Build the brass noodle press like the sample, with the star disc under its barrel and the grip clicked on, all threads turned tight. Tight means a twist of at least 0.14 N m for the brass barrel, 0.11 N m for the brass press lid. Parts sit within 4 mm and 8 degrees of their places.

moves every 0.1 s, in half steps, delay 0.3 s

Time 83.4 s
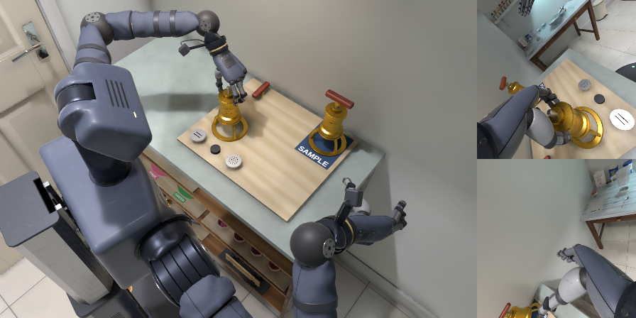C554 R572668349528536589590522463096t515488623i521606624m504606625r487607622l472604602e532698256 L497713468500600501441500581061t518491624i523415625m505416625r490457556l478458551e407667487

L499510502497528501500t491469494i500516499
Lt490468494
hold
hold
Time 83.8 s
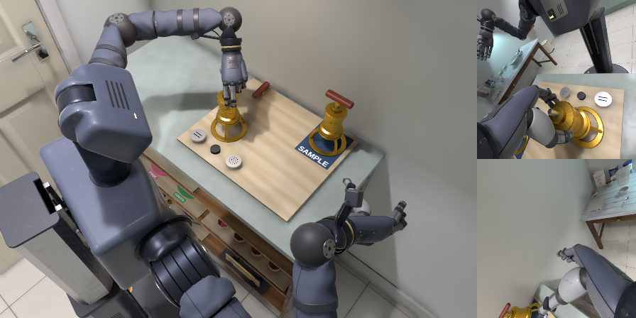C554 R572668349528536589590522463096t515488623i521606624m504606625r487607622l472604602e532698256 L497713467500600500495500600061t522491624i523414625m505416625r490457556l478458551e422668487

Lt498471495i499515499
L498506499t499486499i499507500m501507499
L499502497t500501500i500499500m500500501
L499500497t500501500i500498500m500498500
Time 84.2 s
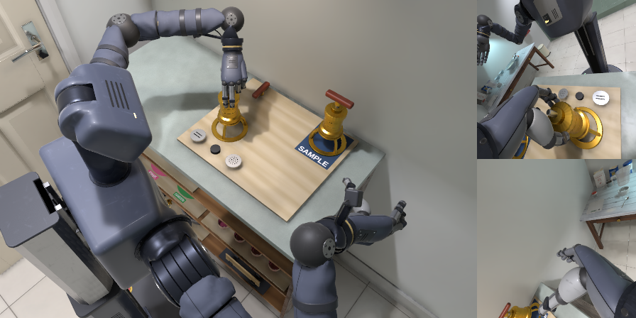C554 R572667349528536589590522463096t515488623i521606624m504606625r487607622l472604602e532698256 L497713467500600500498500600061t515491624i524415625m505415625r490457556l478458551e423668487

L499494497t500502500i500497500m500497500
L499480497500500500500t500502500i500496500m500496500
L501462498501496498500t500507500i500494500m500494500r500502502l500501502
L500444500501488498500t500505500i500497500m501497500r500501503l500501503e486474498
L499432502501480498500t500502500r500502507l501502506e484466497
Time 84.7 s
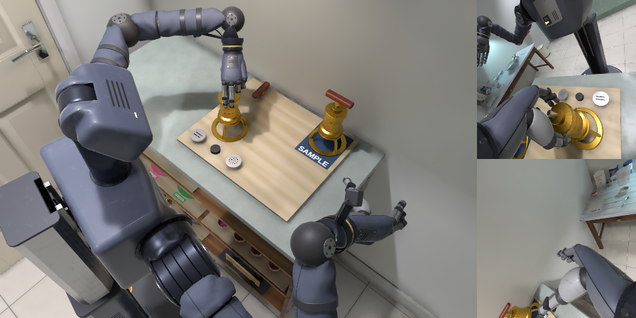C554 R572668350528536589590522463096t515488623i521606624m504606625r487607622l472604602e532698256 L497712467500600499499501600068t515495624i524412625m505412625r490457556l478458551e423668487

L503436508501478498500r500500505l500501504
L511452520499480497500r500500502l500500503
L528482542500478496500t500499500r500500502l500500502
L542510561502474496500
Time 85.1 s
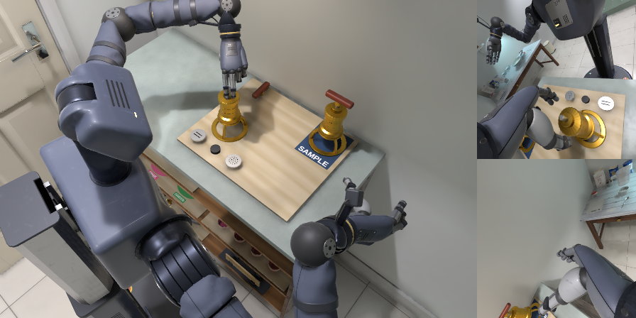C554 R572668349528536589590522463096t515488623i521606624m504606625r487607622l472604602e532698256 L497700467502600500488500599076t515499624i524408625m506408625r490459561l478460555e421663487

L549536570502470496500r500500502
L550552573502468494500r500500502l501500501e524516499
L549562570502466494500e524518499
L545566569504466495500r500501501l501500501
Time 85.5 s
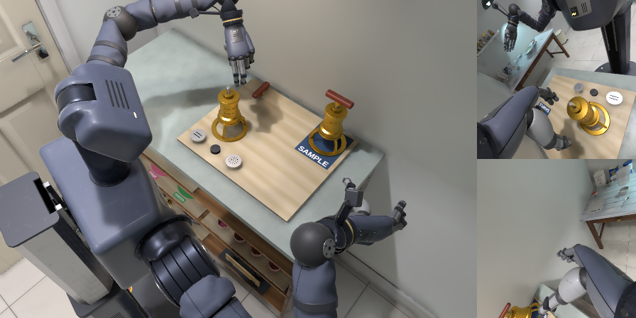C554 R572667349528536589590522463096t515488623i521606624m504606625r487607622l472604602e532698256 L503698477504600501471500596075t515498624i524408625m506408625r490459564l478460558e422662486

L544570566504466495500r500501501
L543576563505466493500
L541580558505466493500
L537582552504466495500e523532497
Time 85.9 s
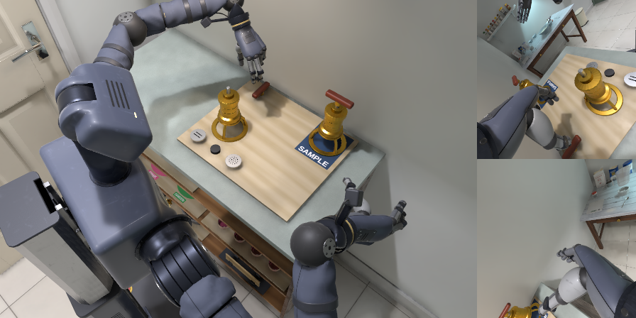C554 R572667349528536589590522463096t515488623i521606624m504606625r487607622l472604602e532698256 L514711492506600504448500586075t515498624i524408625m506408625r490459565l479460559e428666486

L529580545506468496500e519526497
L525576534506474496500
L515562521503482497500
L507544509501490498500
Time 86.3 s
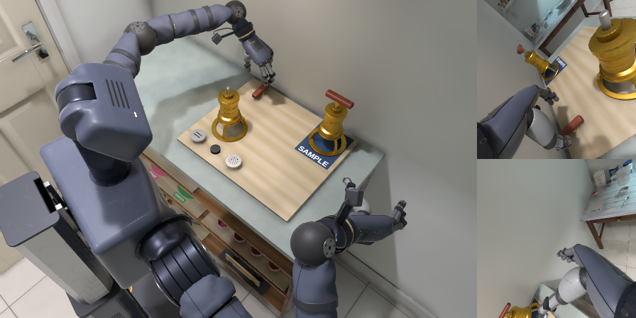C554 R572667349528536589590522463096t515488623i521606624m504606625r487607622l472604602e532698256 L521725503508599507431500572075t515498624i524408625m506408625r490460566l479460559e433673485

L503524503
hold
hold
hold
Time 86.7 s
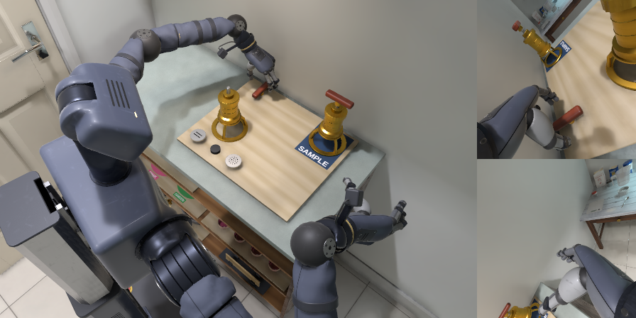C554 R572668349528536589590522463096t515488623i521606624m504606625r487607622l472604602e532698256 L525739509508599510421500561075t515498624i524408625m506408625r490460566l479460559e436679484

L498510499t500495500i500504500m500504500
L500522500502500501500t500487500i500512500m500512500
L500528500t500487500i500512500m500512500
L500522500t500488500i500511500m500512500
L500518500t500490500i500511500m500510500
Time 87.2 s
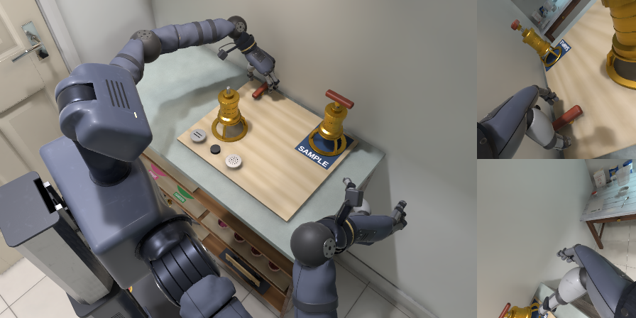C554 R572668349528536589590522463096t515488623i521606624m504606625r487607622l472604602e532698256 L525740508509599511421500561073t515497624i524409625m506409625r490460566l479460559e436680484

L500512500i500505500m500505500
Lt500498500i500505500m500504500
Lt500502500i500501500m500501500
L500500500t500496499i500505499m500504499r500500499
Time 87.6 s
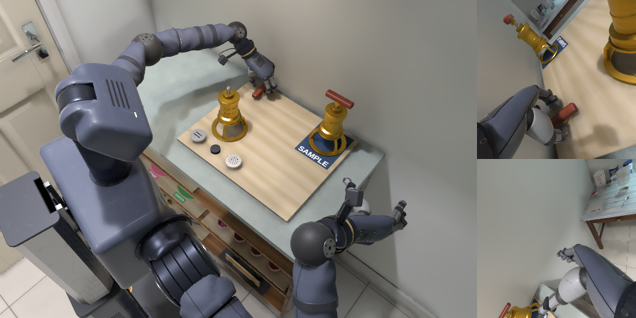C554 R572668349528536589590522463096t515488623i521606624m504606625r487607622l472604602e532698256 L525745509508599511421499561042t515482624i524425626m506425626r490460566l479460559e436683484

Lt500498500i500501500m500501500r500501500
Lt500495499i500503499m500503499r500500499
Lt500497500i500504500m500504500r500500501
Lm500505500
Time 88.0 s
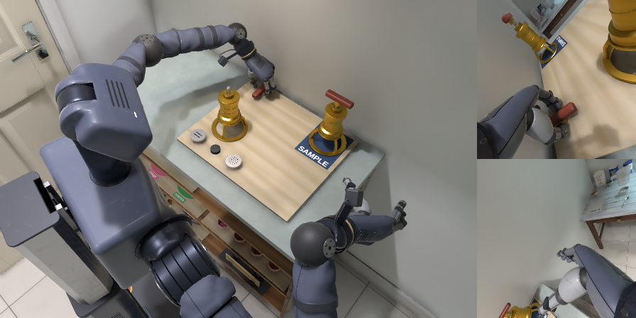C554 R572668349528536589590522463096t515488623i521606624m504606625r487607622l472604602e532698256 L525746509508599511421500561035t515479624i524429625m506429625r490460566l479460559e436683484

Lt500498501i500503501
Lt500497500i500504500m500504500
Lt500497500i500505500m500504500
Lt500496500i500506500m500505500
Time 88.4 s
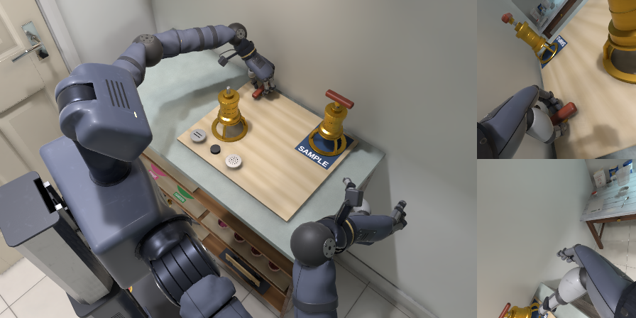C554 R572668349528536589590522463096t515488623i521606624m504606625r487607622l472604602e532698256 L525746509508599511421499561025t515474624i524434625m506434625r490460566l479460559e437683484

Lt500501500i500503500m500505500
Lt501490497i499504498m500504498r500500499
Lt502475491i498510496m500509495r500500497l500500498
Lt504463484i497516493m499514492
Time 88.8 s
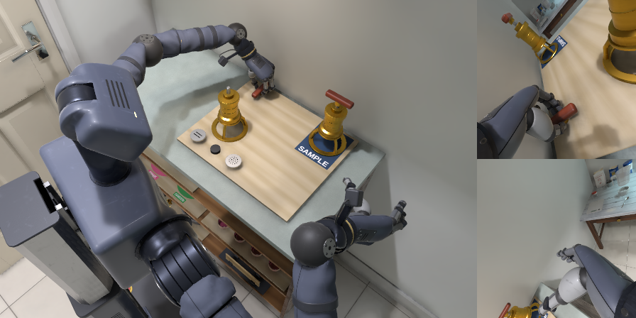C554 R572668349528536589590522463096t515488623i521606624m504606625r487607622l472604602e532698256 L525746509508599511421500561019t515473625i524439626m506438626r490460566l479460559e437683484

Li497517493m499515492r500500497l501500497
Lt504465485i497518493m499517492r500500497
L500496500r500500497l501500498
L500492500r500500497l500500498
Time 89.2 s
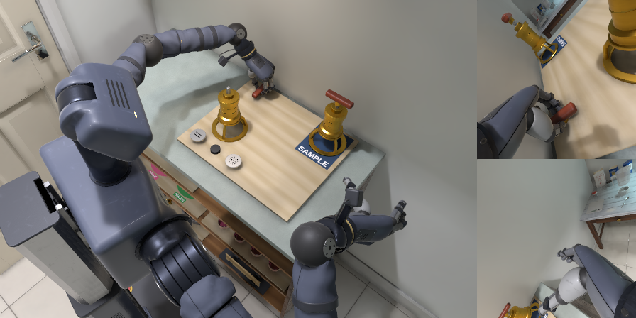C554 R572668349528536589590522463096t515488623i521606624m504606625r487607622l472604602e532698256 L525746509508599511421499561016t515470623i524439625m506439625r490460564l479460557e437683484

L498478499501502498500r500500497l500500498
L497464497
L490442487500504500500r500499497l500499498e477464508
L483424473499506502500
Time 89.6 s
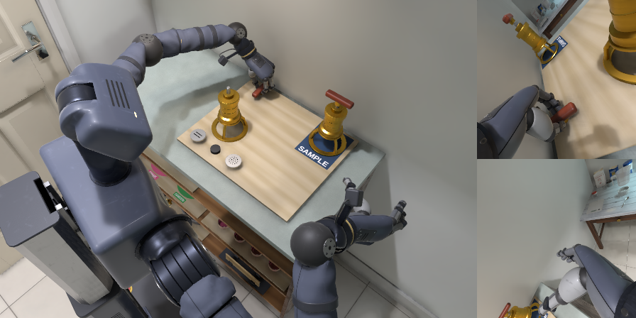C554 R572668349528536589590522463096t515488623i521606624m504606625r487607622l472604602e532698256 L525745509508599511421500561016t515470624i524439625m506439625r490460560l479460555e436683484

L474414463500508500500
L469414455500510500500r499499499l500499499
L463418450499510502500
L463420448497508501500e453460504
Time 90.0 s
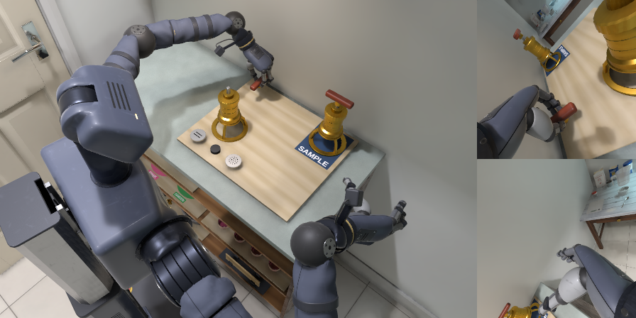C554 R572668349528536589590522463096t515488623i521606624m504606625r487607622l472604602e532698255 L523732505509599511423500564016t515470624i524439625m506439625r490459557l479459552e432676486

L462424445498508499500m499517491r500498499l500500499e454460502
L459426442500508500500
L456430438499508502500
L457432437497510501500
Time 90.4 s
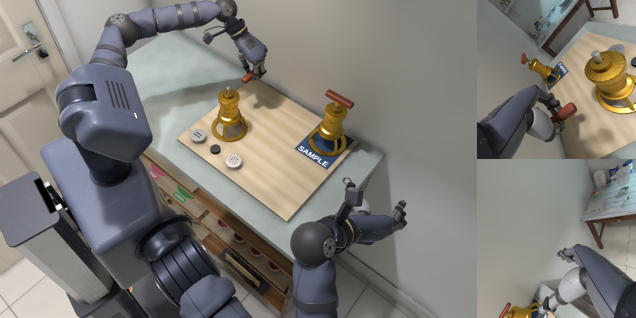C554 R572667349528536589590522463096t515488623i521606624m504606625r487607622l472604602e532698256 L516716496509599511427499569016t515470624i524439625m506439625r490459557l478458552e421668487

L456438434498510499500
L454446433500508500500
L456462438499506502500
L463482448499506502500e469492496
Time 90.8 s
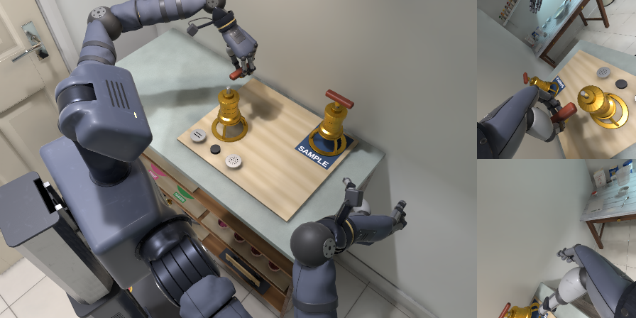C554 R572668349528536589590522463096t515488623i521606624m504606625r487607622l472604602e532698256 L506699481511599510433500574016t515470624i524439625m507439625r490457556l478459551e411662487

L477506467
L487522484498502499500
L496520494
hold
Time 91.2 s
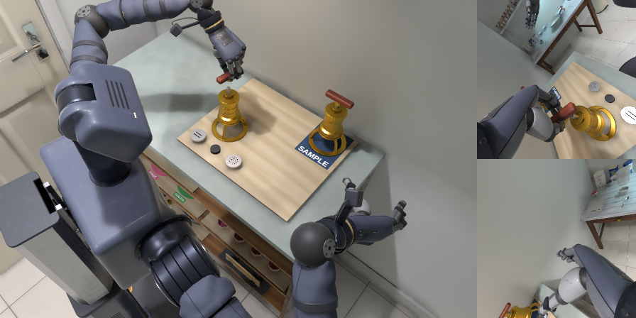C554 R572667349528536589590522463096t515488623i521606624m504606625r487607622l472604602e532698256 L497693468511599510436499577016t515470624i524439625m507439625r490457556l478459551e403660486

L500500500
hold
hold
L501508498
L503516497
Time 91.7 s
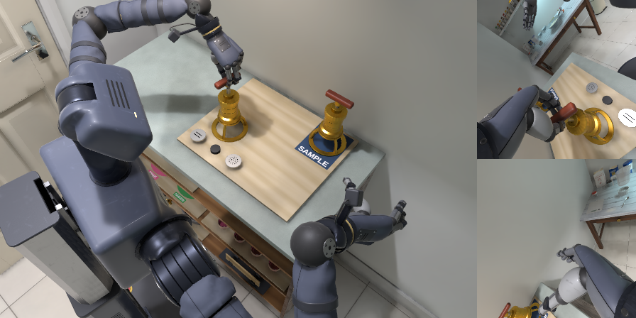C554 R572668349528536589590522463096t515488623i521606624m504606625r487607622l472604602e532698256 L496696467511599509436500577016t515470624i524439625m507439625r490457556l478459551e401662486

L503518497
L501514498
L500508500
hold
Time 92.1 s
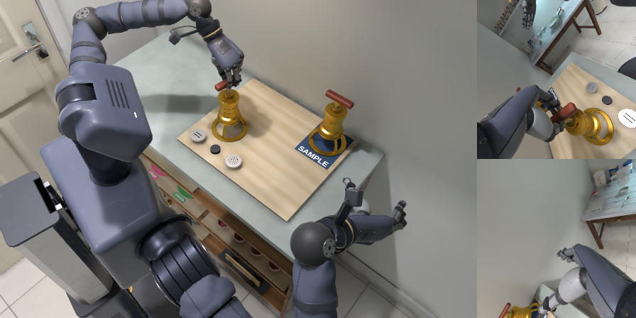C554 R572668349528536589590522463096t515488623i521606624m504606625r487607622l472604602e532698256 L497698467511599509436500577016t515470624i524439625m507439625r490457556l478459551e401662486

hold
hold
L500506500
L498510499
